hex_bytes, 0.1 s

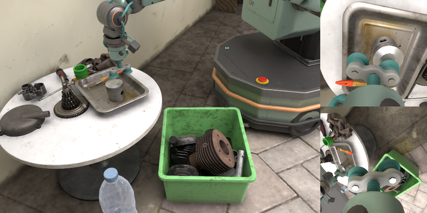R 17 278 1097, -39 88 -26, 66 47 59, 40. L -154 448 761, -3 100 0, -87 -2 -50, 40. Camera 853, -4 61 79, 100 6 0

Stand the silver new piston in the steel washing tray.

8007FF80080080080000082E7AB7667657A57E3000
